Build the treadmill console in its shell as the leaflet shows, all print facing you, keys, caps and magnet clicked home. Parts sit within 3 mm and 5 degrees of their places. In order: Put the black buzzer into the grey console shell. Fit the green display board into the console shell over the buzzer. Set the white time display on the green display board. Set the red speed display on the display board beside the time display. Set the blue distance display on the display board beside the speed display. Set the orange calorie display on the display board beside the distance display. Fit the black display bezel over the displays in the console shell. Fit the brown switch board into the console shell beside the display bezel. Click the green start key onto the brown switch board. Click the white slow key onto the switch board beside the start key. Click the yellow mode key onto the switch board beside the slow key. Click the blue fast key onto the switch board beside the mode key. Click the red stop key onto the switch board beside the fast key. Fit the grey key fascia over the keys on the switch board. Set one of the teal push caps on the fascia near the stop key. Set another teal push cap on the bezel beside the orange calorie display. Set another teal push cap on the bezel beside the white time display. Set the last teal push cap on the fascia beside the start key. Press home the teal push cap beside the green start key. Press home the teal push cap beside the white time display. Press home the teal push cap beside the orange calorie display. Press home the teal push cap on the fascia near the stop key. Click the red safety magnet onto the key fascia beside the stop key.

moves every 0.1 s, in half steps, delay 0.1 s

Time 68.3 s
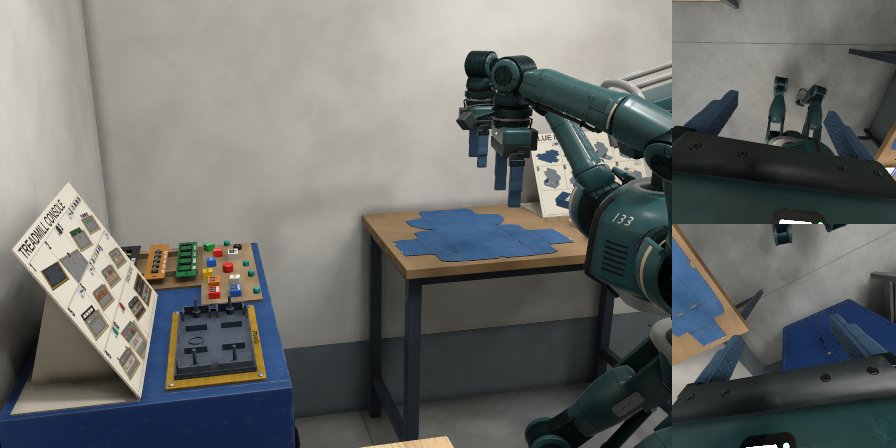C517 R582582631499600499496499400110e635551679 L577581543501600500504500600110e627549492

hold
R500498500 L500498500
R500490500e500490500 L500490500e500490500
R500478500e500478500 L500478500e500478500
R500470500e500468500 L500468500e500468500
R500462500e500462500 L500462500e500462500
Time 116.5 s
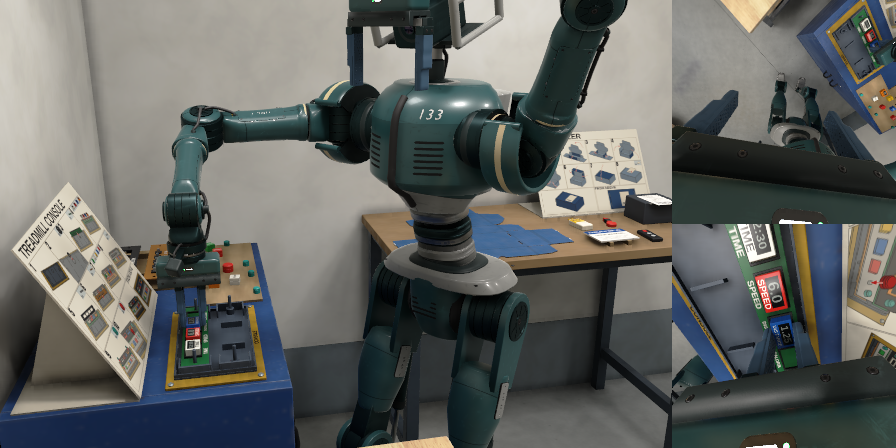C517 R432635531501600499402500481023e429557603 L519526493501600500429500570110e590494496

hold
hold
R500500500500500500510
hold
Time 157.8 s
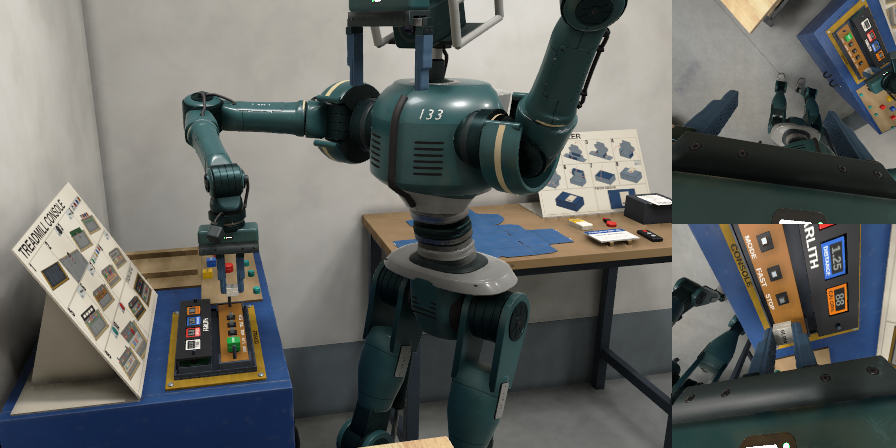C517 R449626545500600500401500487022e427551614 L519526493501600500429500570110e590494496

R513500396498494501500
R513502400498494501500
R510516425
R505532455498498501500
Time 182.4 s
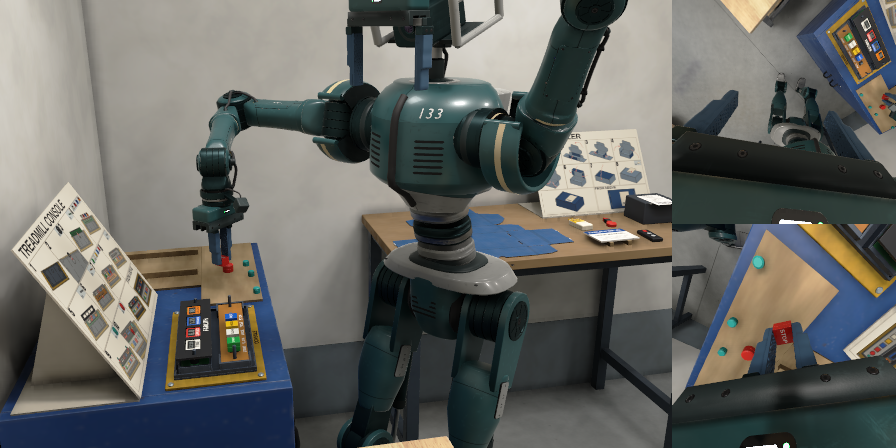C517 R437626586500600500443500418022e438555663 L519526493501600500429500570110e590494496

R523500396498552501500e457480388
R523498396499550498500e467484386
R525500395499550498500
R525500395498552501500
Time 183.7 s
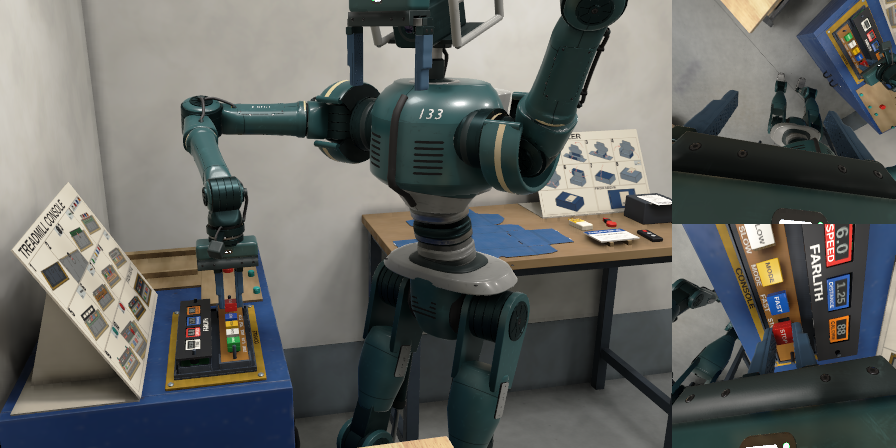C517 R448631541500600500402500481022e427552609 L519526493501600500429500570110e590494496

R496514500499500498500
R497516499
R500516500
R500520500e503502489
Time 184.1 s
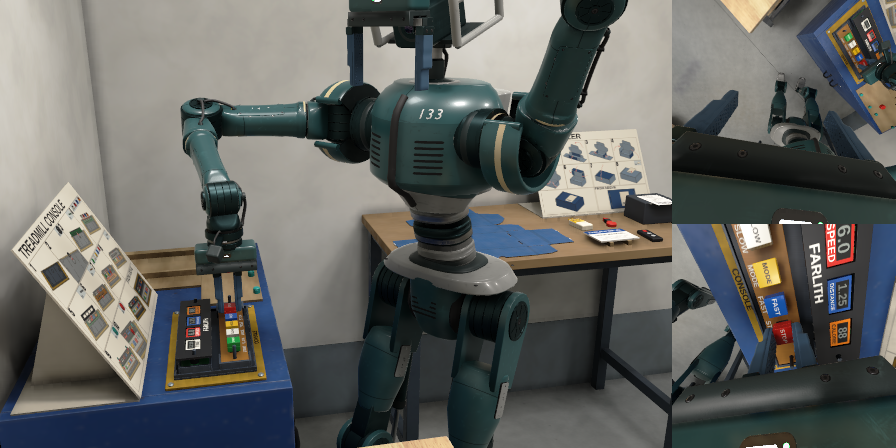C517 R448633541501600499402501481022e427554609 L519526493501600500429500570110e590494496

R500520500 Le499498503
R500520500
R500518500
R500512500
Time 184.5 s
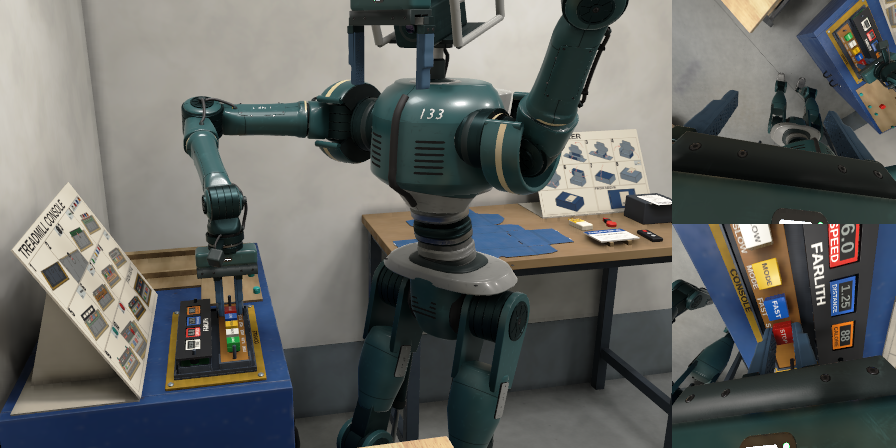C517 R448635541500600499402500482022e428553608 L519526493500600500429500570110e590494496

R500506500
R500504500
hold
hold
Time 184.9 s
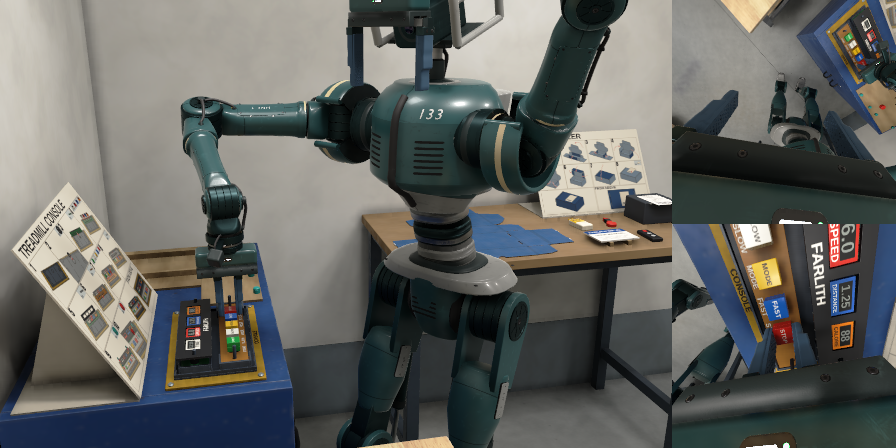C517 R448635541500600500402500481022e428553608 L519526493501600500429500570110e590494496

R500504500500500500510
R500504500500500500508
hold
hold
R499486503
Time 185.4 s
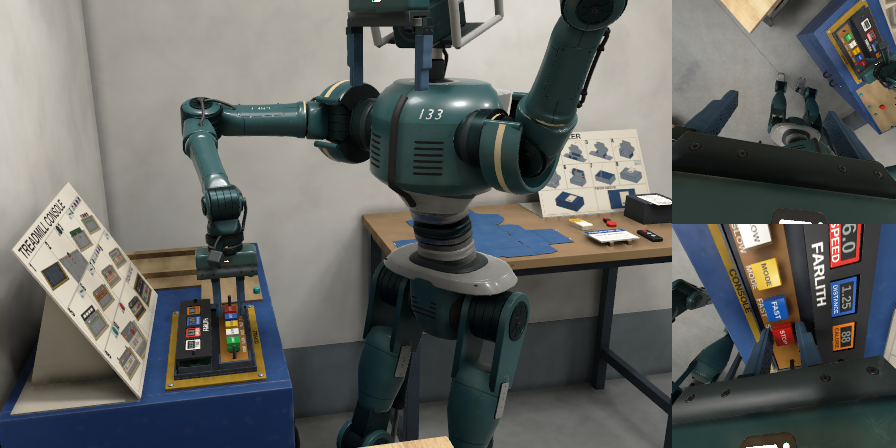C517 R448635541500600500402500482030e428553608 L519526493501600500429500570110e590494496

R498462504
R491454524
R479464558
R470482584501500502500
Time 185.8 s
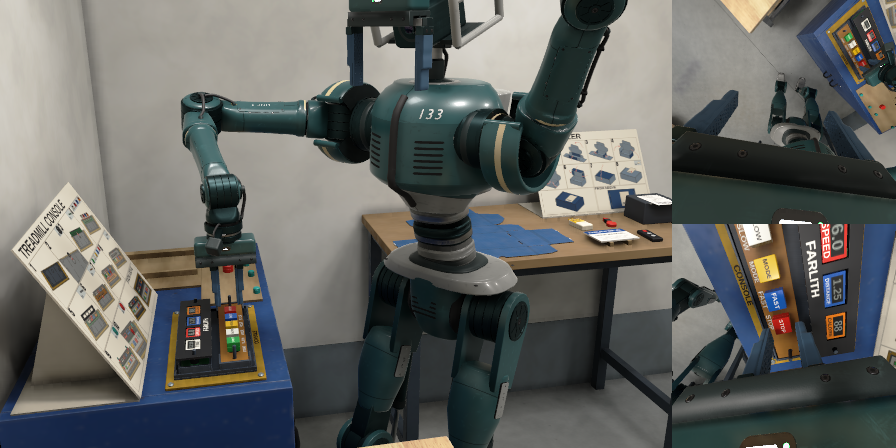C517 R447629543500600499402500482030e427550612 L519526493501600500429500570110e590494496

R467494595499500503500
R468500600499500503500
R468502600
R465502599501500502500
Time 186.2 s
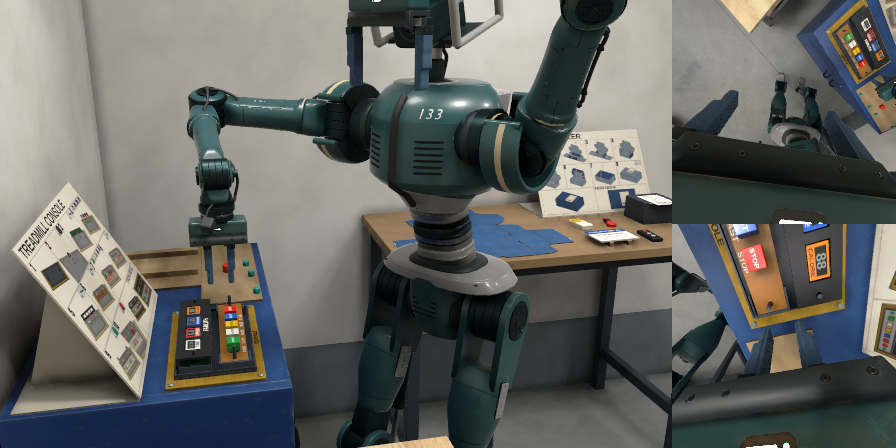C517 R440626563499600499402499482030e428550635 L519526493501600500429500570110e590494496

R466500597
R466500601502500503500
R468502600
R465502599501500502500
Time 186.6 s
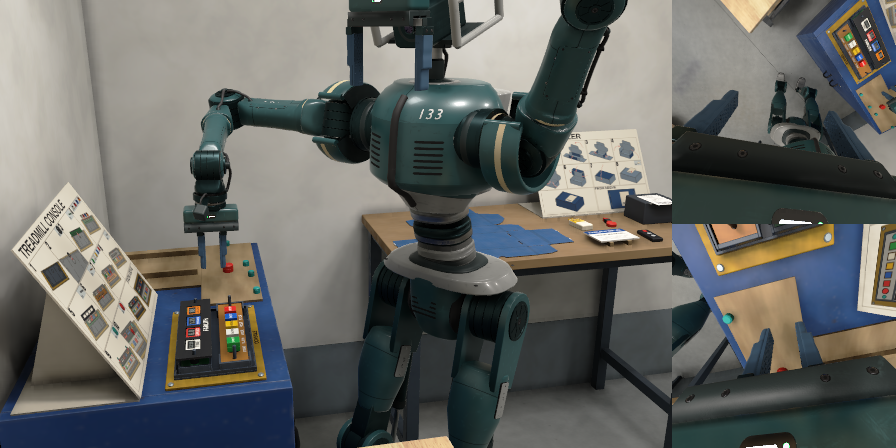C517 R432627585497600499402497481030e436554659 L519526493501600500429500570110e590494496

R462500599499500503500
R455500594
R445502590502502503500e558524551
R432502577e536518532
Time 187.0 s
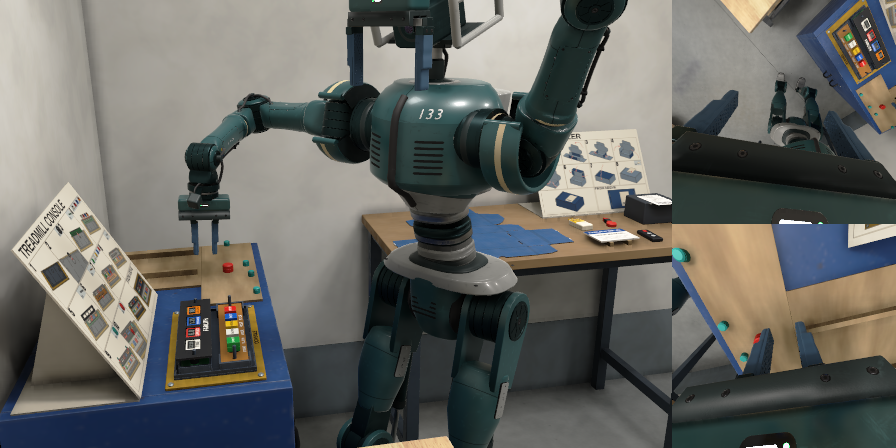C517 R423627606496600497402495481030e451559678 L519526493501600500429500570110e590494496

R419502562499500503500e516512511
R409504547
R401502531500500504500
R395502513
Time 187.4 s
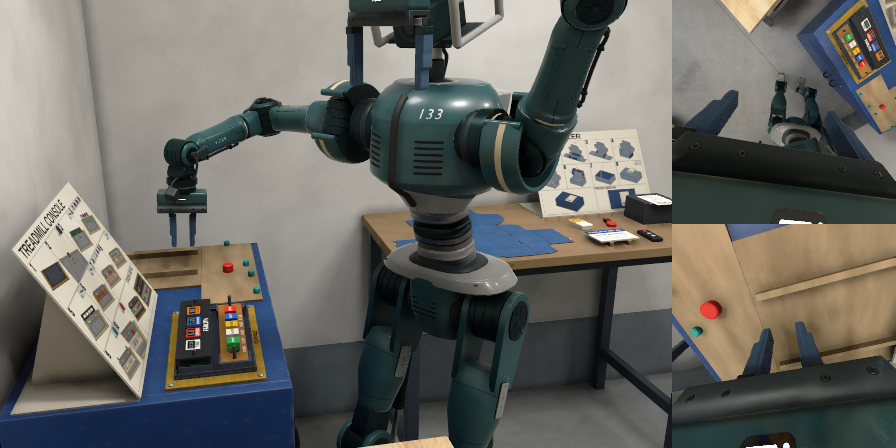C517 R406627621494600497402494482030e455562681 L519526493501600500429500570110e590494496

R395502497
R397502489499498503500
R396502487
R397502486499500503500
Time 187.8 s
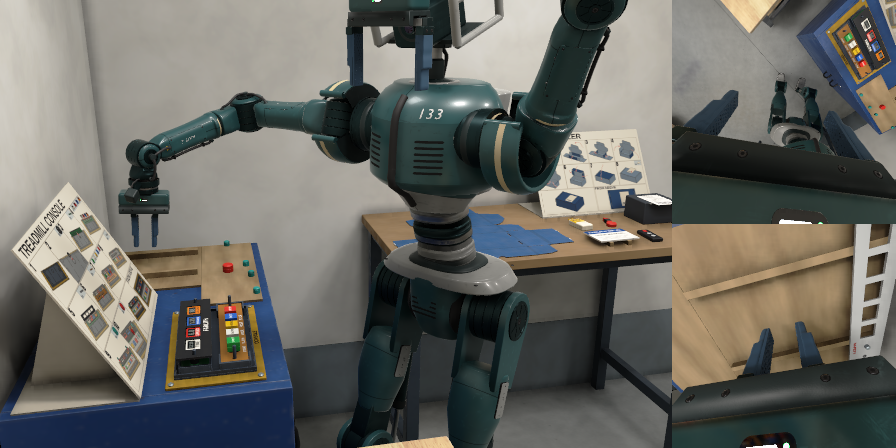C517 R382628621492600497402492481030e443557670 L519526493501600500429500570110e590494496

R398502483
R407504482
R425506485499500503500
R451506490
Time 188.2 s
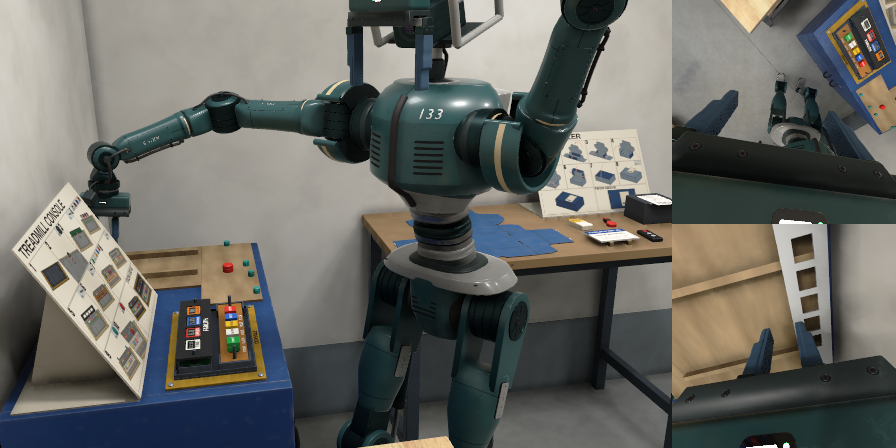C517 R360628619491600497402491482030e432555650 L519526493501600500429500570110e590494496

R481504495501500502500
hold
hold
hold
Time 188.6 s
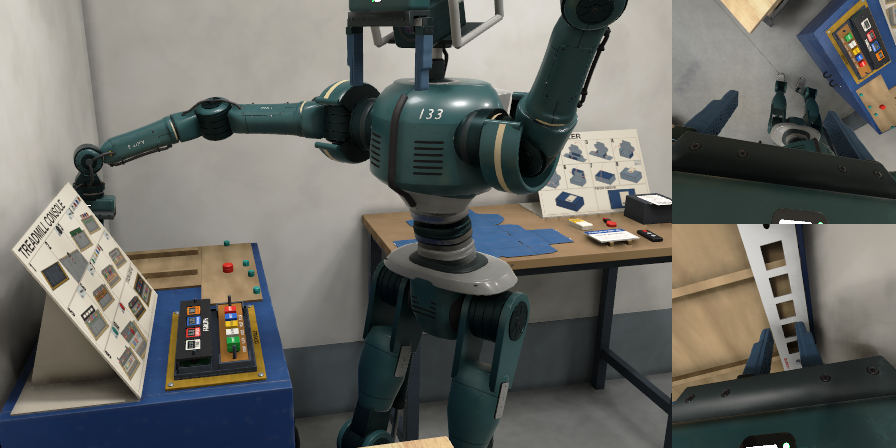C517 R354628617490599497402490482030e429557642 L519526493501600500429500570110e590494496

R499500498500500500540
R500500500500500500540
R500500500500500500540
R500500500
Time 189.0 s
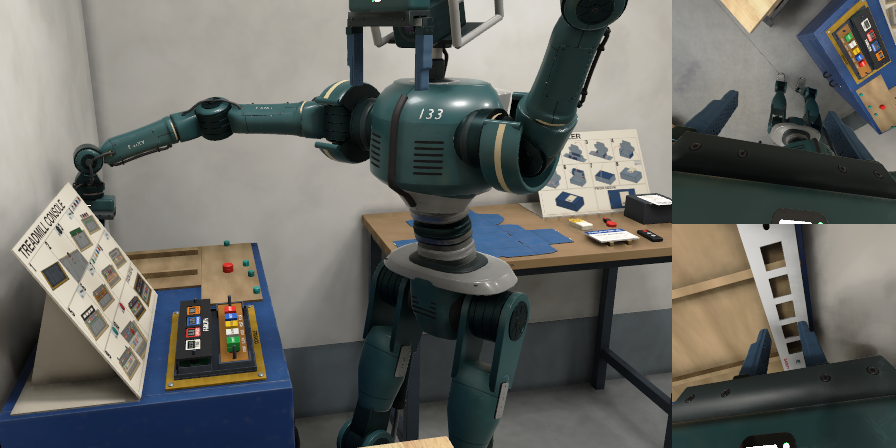C517 R354628617490599497402489482040e429557642 L519526493501600500429500570110e590494496

hold
hold
hold
hold
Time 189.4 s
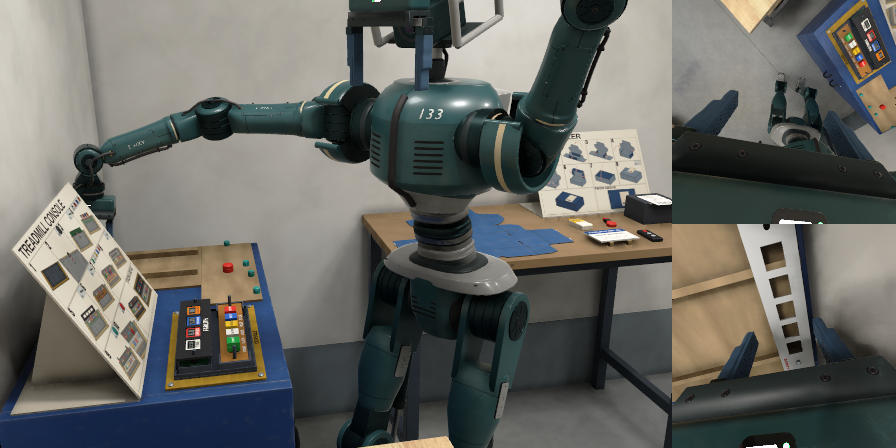C517 R354628617490599497402489482071e429557642 L519526493501600500429500570110e590494496

R497506499
R494518499
R493526497
R494528499
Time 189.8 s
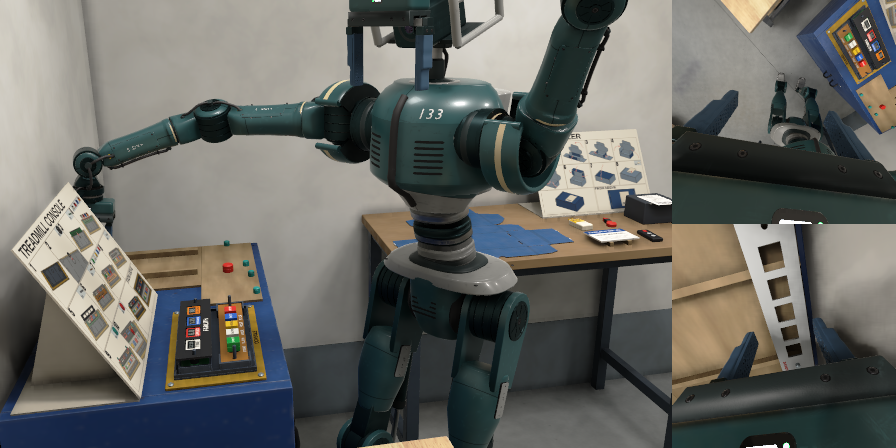C517 R353631617490599497402489482071e429558641 L519526493501600500429500570110e590494496

R494528499
R496530500
R497526499
R500512500
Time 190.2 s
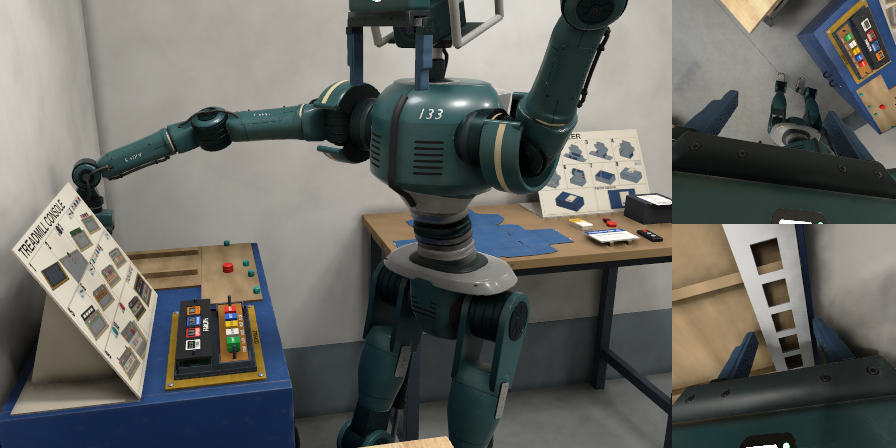C517 R352637617490599497402489482071e428562637 L519526493501600500429500570110e590494496

hold
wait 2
R500500500500500500483
hold
hold
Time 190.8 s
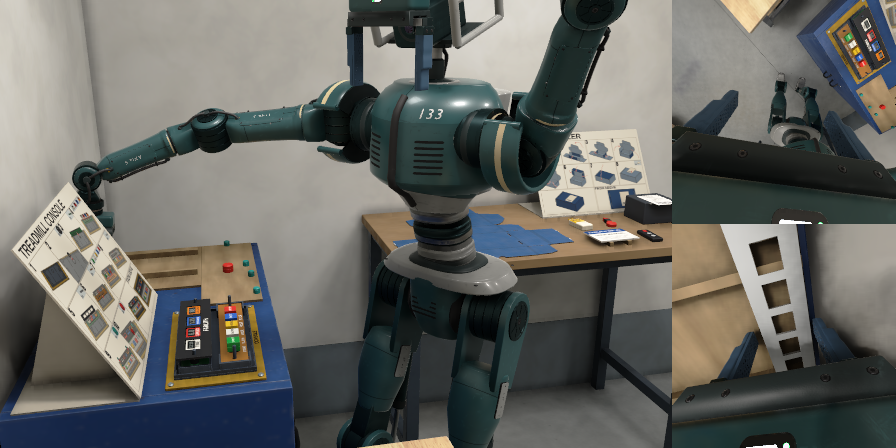C517 R352638617490599497402489482071e428563636 L519526493501600500429500570110e590494496

hold
hold
hold
hold
hold
